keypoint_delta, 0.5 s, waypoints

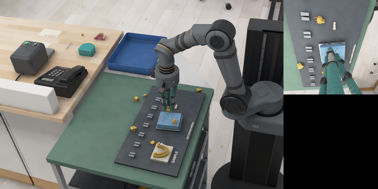R 10 1166 1225, -2 100 -3, 90 3 44, 19. Base. Camera 1255, -6 66 75, 100 9 0

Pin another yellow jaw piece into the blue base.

R523513473509500493495500494 B500500500
